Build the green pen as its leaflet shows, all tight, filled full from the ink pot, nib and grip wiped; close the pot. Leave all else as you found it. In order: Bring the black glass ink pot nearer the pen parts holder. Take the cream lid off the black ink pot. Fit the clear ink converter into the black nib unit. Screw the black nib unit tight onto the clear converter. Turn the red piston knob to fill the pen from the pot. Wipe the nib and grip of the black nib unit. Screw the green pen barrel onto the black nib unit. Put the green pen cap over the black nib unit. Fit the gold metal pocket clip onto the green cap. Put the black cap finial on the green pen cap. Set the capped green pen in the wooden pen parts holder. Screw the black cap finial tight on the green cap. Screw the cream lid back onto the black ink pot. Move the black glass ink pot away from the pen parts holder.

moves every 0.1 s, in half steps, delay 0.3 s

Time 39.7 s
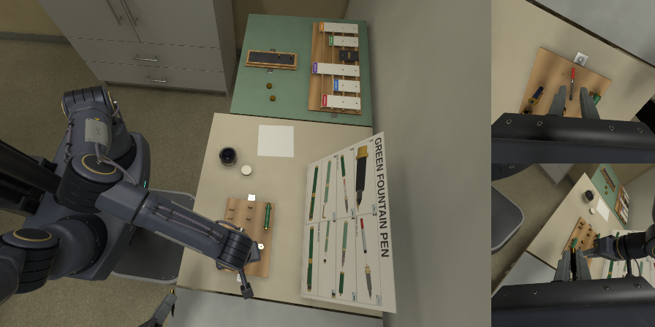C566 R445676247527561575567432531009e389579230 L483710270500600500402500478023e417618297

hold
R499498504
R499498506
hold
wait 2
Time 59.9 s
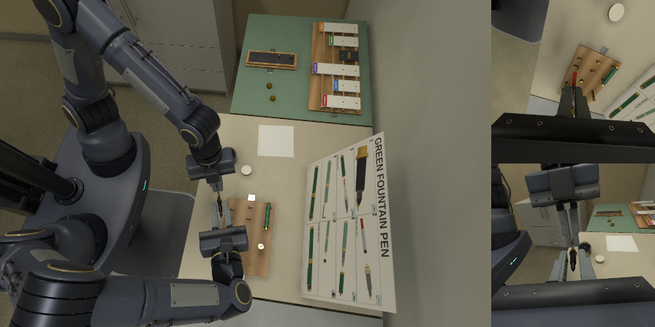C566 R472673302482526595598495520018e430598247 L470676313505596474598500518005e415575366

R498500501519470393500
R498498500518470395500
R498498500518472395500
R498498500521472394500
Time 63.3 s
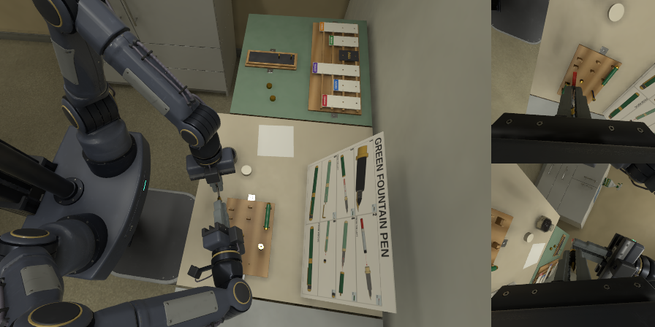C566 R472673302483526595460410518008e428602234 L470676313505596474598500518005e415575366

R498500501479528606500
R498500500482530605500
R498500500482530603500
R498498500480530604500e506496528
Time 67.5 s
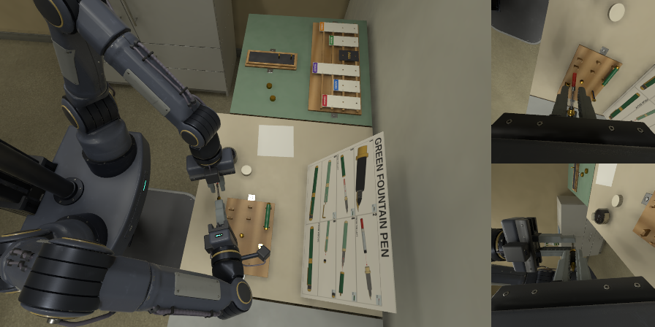C566 R472673302482526595513596476009e431598255 L469677313505597474598500518006e415575366

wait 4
L498500500
hold
hold
R498498501500500498513
hold
hold
hold
R499498498 L498498500
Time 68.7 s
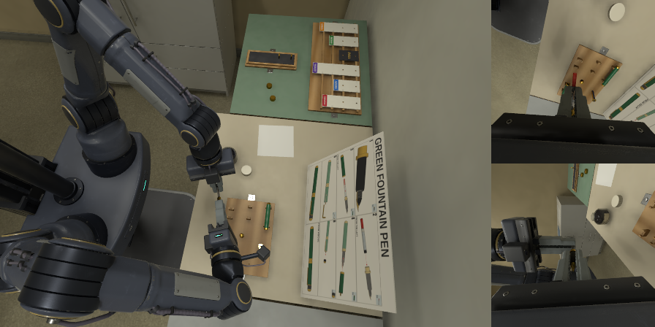C566 R472673302483526595514596476013e431598255 L469677313505596474598500518005e415575366

R502494482
R505488462
R509484443
R510482439500500498500 L498498501498496500500
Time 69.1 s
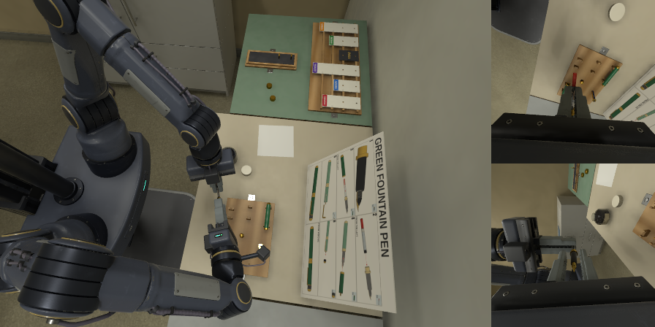C566 R472673302483526595514596476022e431598255 L469677313505597474598500518005e415575366

R506486456499496487500 L498500508491482502500
R503492480499490469500e496498499 L500502516482462506500
R498498508499482444500 L500504527473442512500
R496502524497474423500 L500504535465430517500
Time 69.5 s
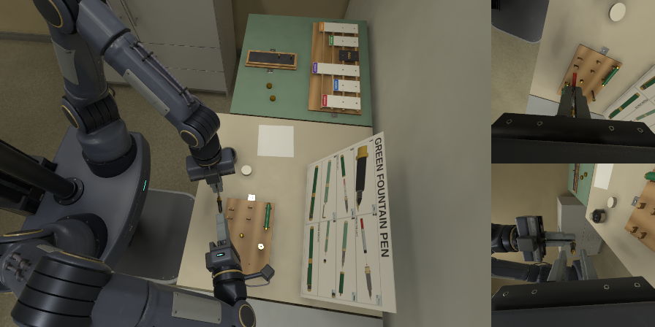C566 R474670290483526595515596476022e431598250 L469677313505596473598500521005e415575366

R495504532496468411500 L502504537460422521500
R497506532496464411500 L502504537459424525500
R497506530497462415500 L502504537456428529500
R496508528497460415500 L500502537455430535500
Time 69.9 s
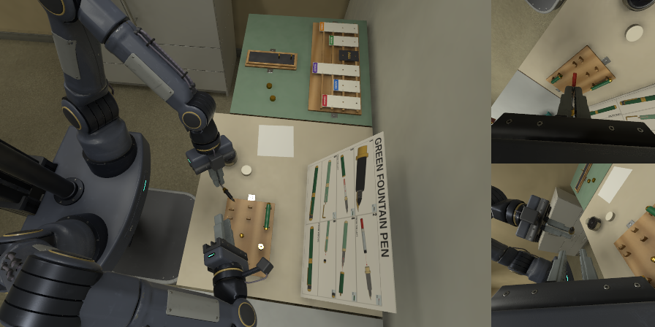C566 R474670293483537591565574482022e427595251 L470679319513588455574522563004e412575376

R496506528495456415500 L500502537452432538500e504510538
R496504528496454419500 L500502535452438540500
R496504526496450421500e487486513 L502502535451440544500
R496506528496448421500e487486513 L502502537448442547500
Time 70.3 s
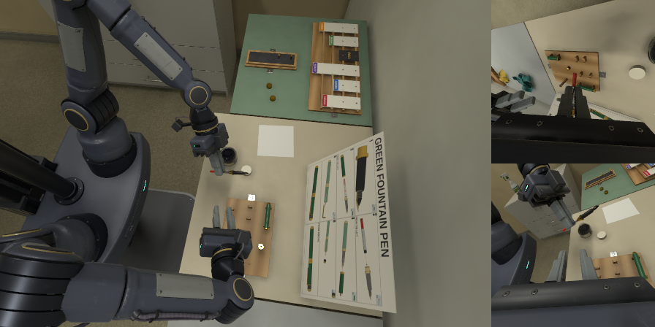C566 R473672299484550585598521506022e424591252 L470680327521575437526558577005e411577386

R496506528495446423500e487488511 L502500537445448549500
R496506528495442425500 L502500537445452551500
R496506526493440426500 L502500537444456555500
R496504526494438427500 L499500539441460558500
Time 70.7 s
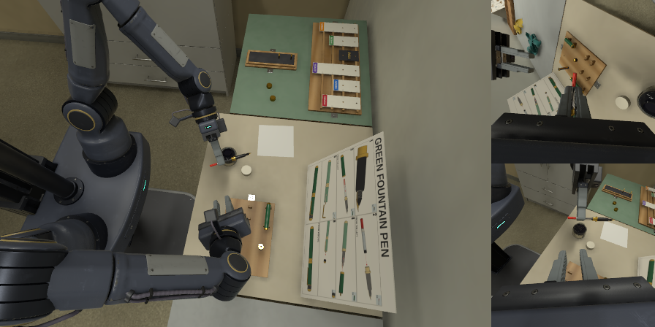C566 R473673305485561578585468541022e421588254 L471680335528556422474582550005e415580392

R496504526494436431500 L499500539441466558500
R496504526493432433500 L499500539441470560500
R496504528492430437500 L499500539440476562500
R496506526492428439500 L499500539440480562500
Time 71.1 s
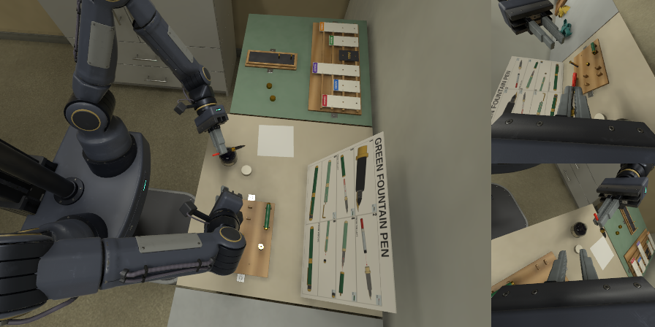C566 R473674310487570570541440568022e419586255 L471680342533537413436577508005e421585396

R496506524491428442500 L498500536444486557500
R496504526492426445500 L499500533449490552500
R496504526492424447500 L498500526459494542500
R496504524491424449500e501498521 L498498516473498529500
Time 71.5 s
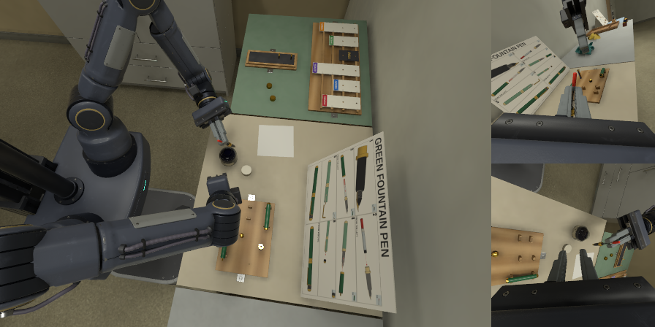C566 R472676316489580559473440576022e418585257 L472681351537514408412536470005e429595403

R495502523489420450500 L498498508486500515500
R496504526488418454500 L498498501495500505500
R496504524489418458500
R496504524489416460500 L499498498500500500500
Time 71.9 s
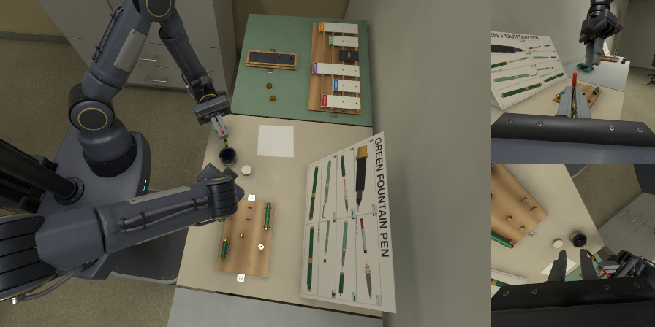C566 R472677322491588546414470541022e418585261 L472681356538500408408501462005e434604409

R496502524488414462500
R494504525487414466500
R495502523486414470500
R495502523486412472500
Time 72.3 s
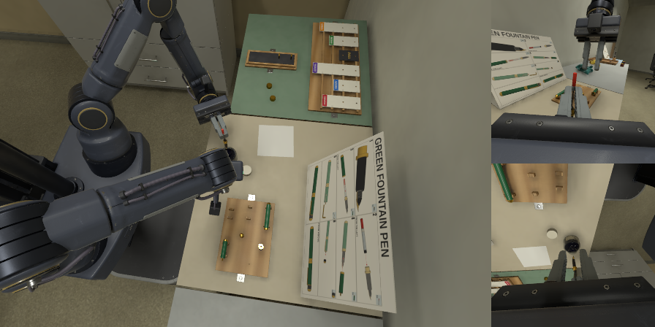C566 R472678327493593535401497490022e420586264 L472681356538500408408500462005e434604409

R496502524486410474500
R496504524485410478500e515516534
R496502524486410482500e514516536
R496502526485408486500
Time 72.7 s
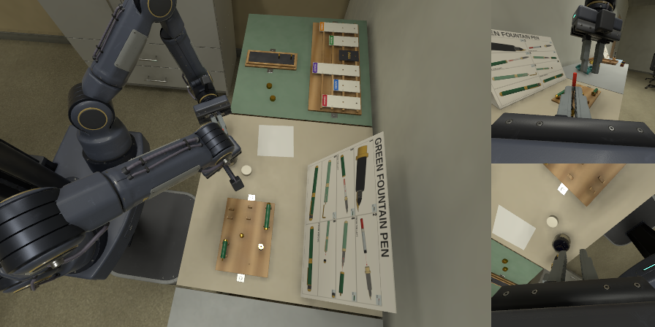C566 R471678332496598522428512432022e422588269 L472681356538500408408500462005e434604409

R495502521484416488500
R496502518486428491500
R497500514489442495500
R497500512492458498500
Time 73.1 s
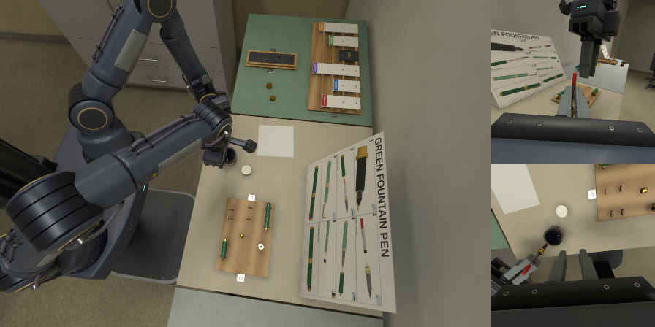C566 R471679338498600508486508401022e425592276 L472681356538500408408500462005e434604409

R497500505496476499500
hold
hold
hold
